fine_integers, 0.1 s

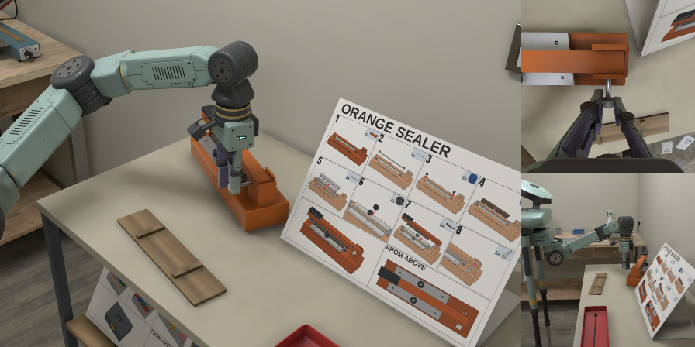R 658 -236 949, 0 -1 -100, -39 -92 0, 17. Base. Camera -86 -970 1630, 63 56 -53, 68 -73 3
65800,-23581,94929,30757,-6159,45,1655,0,0,0

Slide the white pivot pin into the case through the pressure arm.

66769,-23982,94928,30752,-6156,72,1063,-1,2,1
